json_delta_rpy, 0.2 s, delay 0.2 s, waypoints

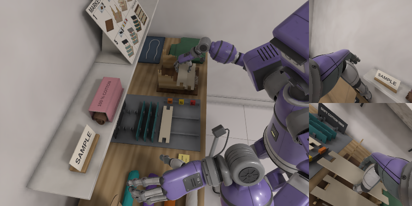R 316 -578 127, 1 -5 -100, 97 -24 2, 53, tips 15 13 124, 24 81 126, 6 81 125, -11 43 55. L 551 206 518, 70 -46 -55, -68 -66 -31, 96, tips 15 12 123, 21 -106 124, 4 -106 125, -13 -107 122. Base. Camera 525 405 1026, -1 -63 -77, -100 7 -5

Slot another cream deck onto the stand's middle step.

{"right": {"position": {"x": 9.1, "y": -33.5, "z": -9.9}, "rotation": {"roll": -0.3, "pitch": 0.1, "yaw": -0.2}, "grip": 0.40, "thumb": {"thumb_x": 1.1, "thumb_y": 18.1, "thumb_z": -2.2}, "index": {"index_x": -1.1, "index_y": -9.1, "index_z": -1.1}, "middle": {"middle_x": 0.1, "middle_y": -9.2, "middle_z": -2.0}, "ring": {"ring_x": 0.0, "ring_y": 0.0, "ring_z": -0.1}}, "left": {"position": {"x": 0.3, "y": 0.7, "z": -0.4}, "rotation": {"roll": 0.1, "pitch": 0.0, "yaw": 0.2}}, "base": {"forward": -0.1, "left": -0.1, "turn_left": 0.0}}
